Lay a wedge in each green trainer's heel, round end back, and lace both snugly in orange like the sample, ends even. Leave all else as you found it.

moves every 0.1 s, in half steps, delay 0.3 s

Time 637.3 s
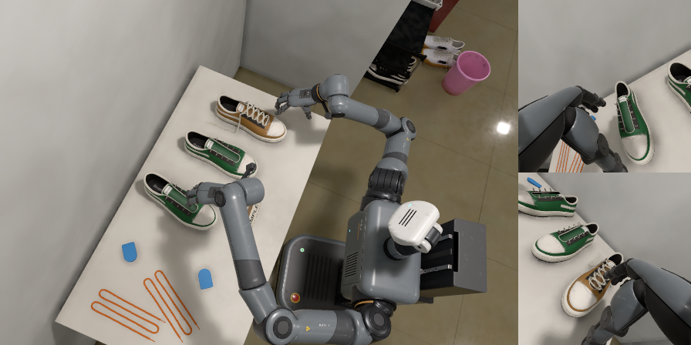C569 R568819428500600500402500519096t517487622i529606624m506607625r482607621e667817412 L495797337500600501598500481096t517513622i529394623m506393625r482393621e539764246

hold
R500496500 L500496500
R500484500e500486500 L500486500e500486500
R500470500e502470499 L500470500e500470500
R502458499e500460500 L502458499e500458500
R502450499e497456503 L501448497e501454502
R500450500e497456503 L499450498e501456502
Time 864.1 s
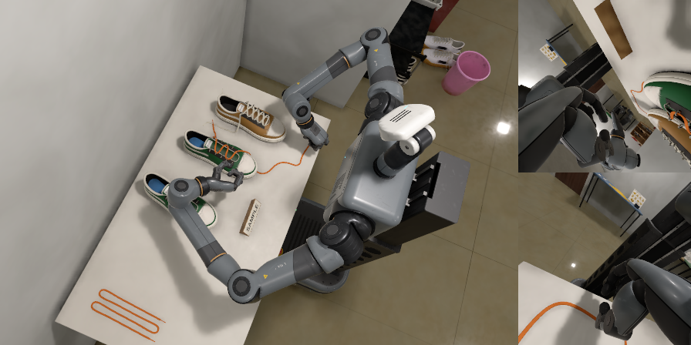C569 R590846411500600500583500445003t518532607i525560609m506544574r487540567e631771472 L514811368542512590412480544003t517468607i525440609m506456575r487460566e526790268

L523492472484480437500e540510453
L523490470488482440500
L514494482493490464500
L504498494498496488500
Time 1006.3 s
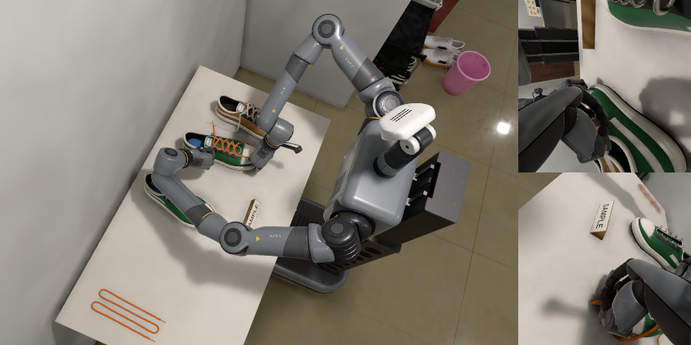C569 R541850392505596527439525425000t517538608i524549609m506545564r486543558e582738457 L487837392510563577409475533000t517460608i524451609m506455564r486457556e517786303

R495492536491498499500t502508496i500492494e484454437
R505498519e499488487
R504502511497498499500t502507497i500493495e499498498
R503502501t501505498i499495497e499500498
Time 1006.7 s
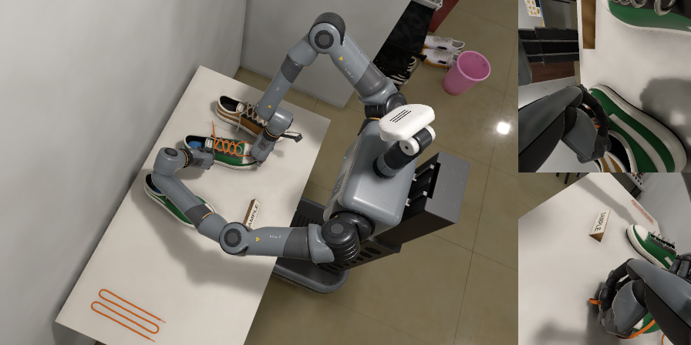C569 R540849397502599516443514419000t517538608i524549609m506545563r486542557e572717434 L486837391510562577409475532000t516460608i524451609m506455564r486457556e517786303

Rt501504498m500500501
Rr500500501
Rm500500502
hold
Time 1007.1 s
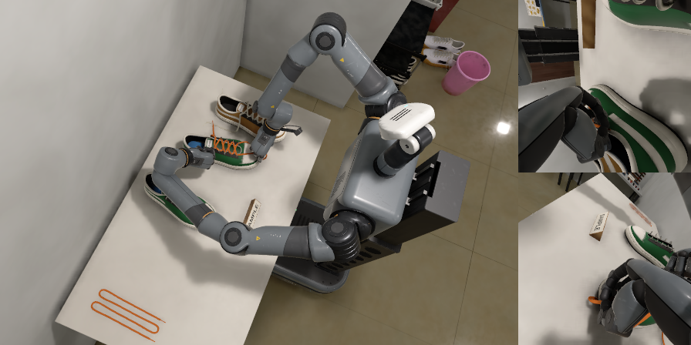C569 R541850398503599514443513419000t517538608i524549609m506545563r486542557e572717433 L487837393510563577409475533000t516460608i524451609m506455564r486457556e516786303

R499496503496498501500e503500507 L500500500
R497488508486490501500r500500501e512498519 L500500494
R496482512479484502500e520502529 L503498490
R496482517477480500500e520506531 L503496490
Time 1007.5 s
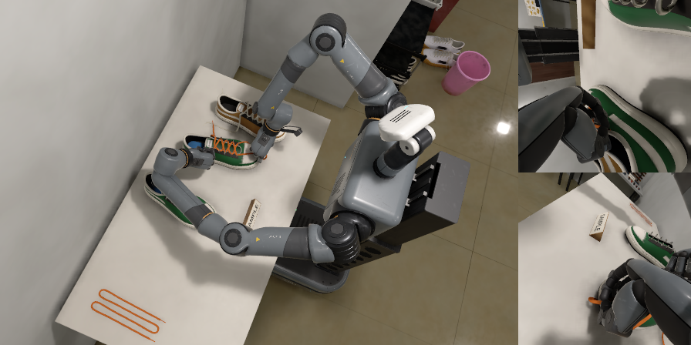C569 R541850398503599514444513419000t517538608i524549609m506545565r487542558e572717434 L487837392510563577409475533000t516460608i524451609m506455564r486457556e516786303

R493486520481474501500e511506522 L502496493
R490492525492464501500e497506503 L501498491
R487496527498458501500t501505497i499494496r500500499e487506490 L502498489
R484498525500456500500t501505498i499495497m500500499e483510485 L502498489
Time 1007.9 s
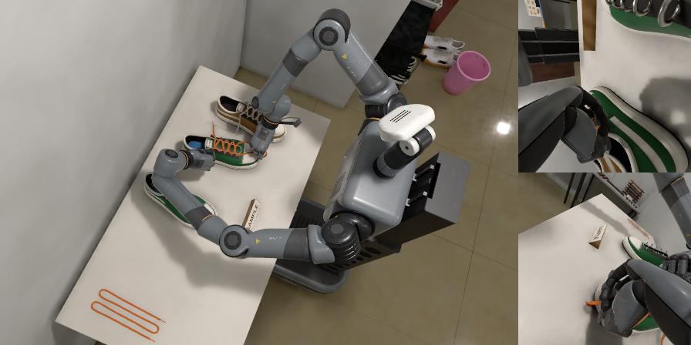C569 R540846400501600500455500411000t517538608i524549609m506545565r487542559e576718439 L487837391510563577409475533000t516460608i524451609m506455564r486457556e516786301

R480496527500458500500i499494496 L501498491
R478496526501458502500t502506497r500500499
R476492522501464502500t502507497i500493495m500500499 Lt502495497
R476486516500472500500t502508496 L500500500
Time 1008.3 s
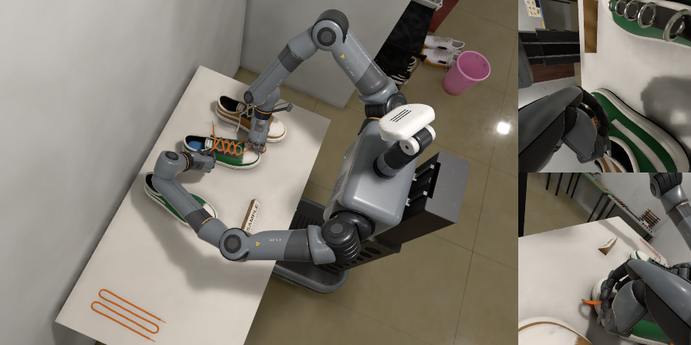C569 R537845406501600498484498401000t517538608i524549609m506545565r487542558e573719437 L488836389510563577409475533000t516460608i524451609m506455564r486457556e516786298

R479474506500480500500t502507497
R483462496t501505498i500495497
R486454491t501504498i500496497
R489454487m500500501r500500501
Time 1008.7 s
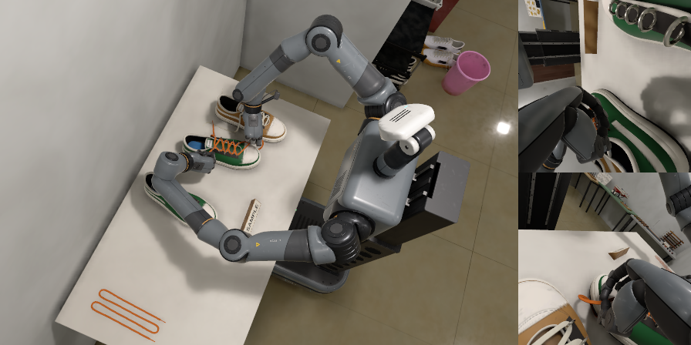C569 R532842411501600498509498400000t517538608i524549609m506545564r486542557e570720434 L487836388510563577409475533000t516460608i524451609m506455564r486457556e516786298

R486456486500502500500
R483458483500504500500
R479462478500508500500m500500501
R478468472500510500500
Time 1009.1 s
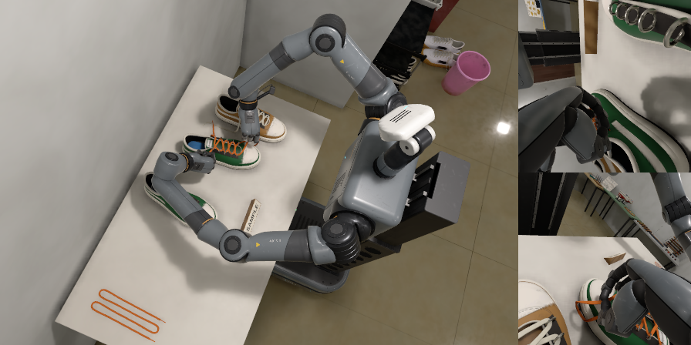C569 R529833408500600498511498401000t517538608i524549609m506545564r487542557e572714431 L488836388510563577409475533000t516460608i524451609m506455564r486457556e516786298

R475470469500512500500
R474470467500514500500
R482476475500510500500
R491488488
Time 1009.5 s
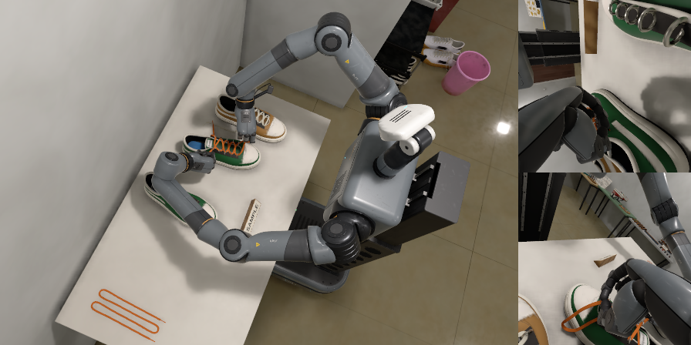C569 R524825403500600498505498400000t517538608i524549609m506545565r487542558e573710428 L487836388510563577409475533000t516460608i524451609m506455564r486457556e516786298

R497496497
hold
hold
hold
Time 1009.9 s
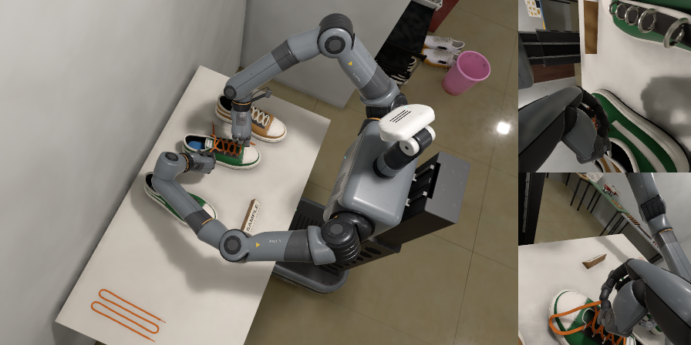C569 R521821399500600498500498400000t517538608i524549609m506545565r487542558e574708425 L488836388510563577409475533000t516460608i524451609m506455564r486457556e516786298

hold
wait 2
R499516498500498500500
R497530497500494500500 L499498498498498501500
R496536495500492500500 L495494493486492508500
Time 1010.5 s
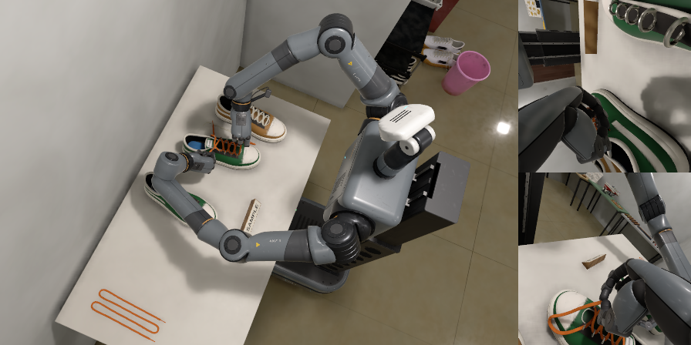C569 R521821399500600498500498400000t517538608i524549609m506545565r487542558e574708425 L488836388510563577409475533000t516460608i524451609m506455564r486457556e516786298

R495536493500492500500 L492490490472486515500
R496534495500492500500 L491486488465484520500
R496534495500492500500 L490484487465484520500
R496534495500492500500 L489484487464484518500
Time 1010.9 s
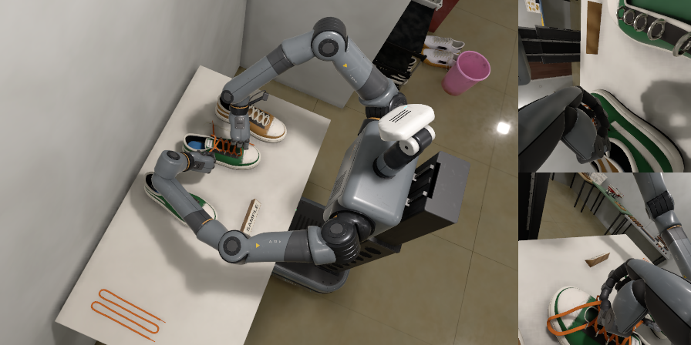C569 R520829398501600498505498400000t517538608i524549609m506545565r487542558e569714426 L486835387500573568409472530000t516460608i524451609m506455564r486457556e515783296

R496532495501492502500 L489486489464482518500
R499520496 L491484488467484519500
L493480488467484519500
R500500500 L493476488466484517500
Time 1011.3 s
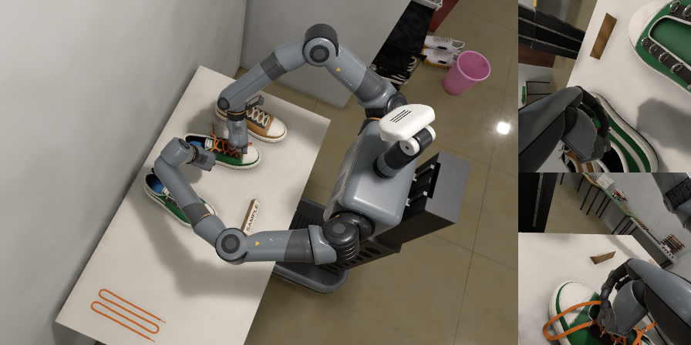C569 R519835397501600498511498401000t517538608i524549609m506545565r487542558e565720425 L483833384483586548409467526000t516460608i524451609m506455564r486457556e512775297

L496476489468486517500
L494476490470486516500
L494476490468484517500
L493476488469484519500
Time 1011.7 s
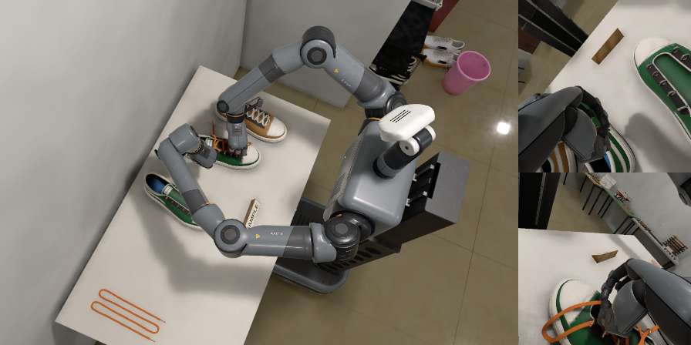C569 R519836397500600498511498401000t517538608i524549609m506545565r487542558e565721425 L481828380465591521412460525000t516460608i524451609m506455564r486457556e511767302

L494478490472486517500
L495486493482492509500
hold
L499500498498500501500
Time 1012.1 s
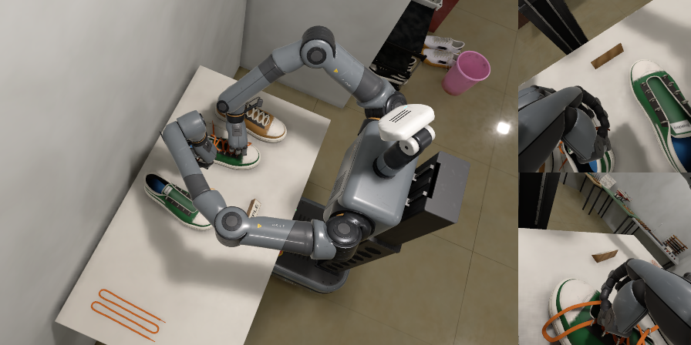C569 R519837397500600498511498401000t517538608i524549609m506545565r487542558e565721425 L479824377453588499414455524000t516460608i524451609m506455564r486457556e511760309

hold
hold
hold
Ri500497497m500500501r500499501
